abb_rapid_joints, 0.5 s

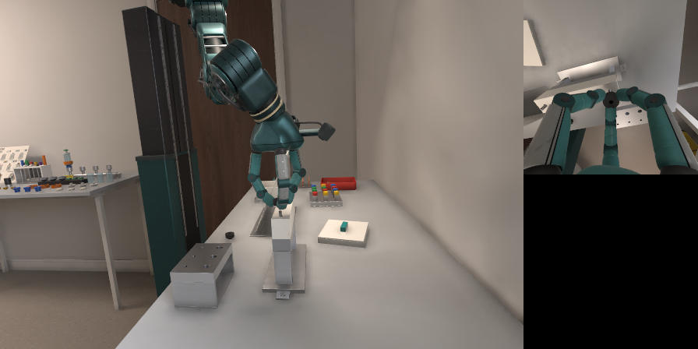R joints 64 45 48 38 -108 73, 357 -422 173, 0 0 -100, -64 -77 0, 19, tips 0 -18 151, 15 9 151, -15 9 151. Torso joints 826. Base. Camera 459 -938 317, -25 95 -18, 97 24 -7
MoveAbsJ [64.1,44.9,48.4,38.1,-107.8,73.1], vmax, fine, tool0;
g_MoveTo 18.7;
Set_thumb [0.0,-17.9,151.0];
Set_index [15.5,8.9,151.1];
Set_middle [-14.9,8.6,151.2];
Set_torso [826.3];
Set_base [0.0,0.0,0.0];

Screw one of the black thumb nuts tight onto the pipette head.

MoveAbsJ [64.1,44.7,48.0,38.1,-107.3,72.9], vmax, fine, tool0;
g_MoveTo 4.0;
Set_thumb [0.0,-8.4,146.6];
Set_index [1.6,1.6,143.7];
Set_middle [-1.0,0.2,143.7];
Set_base [-0.1,0.0,0.0];
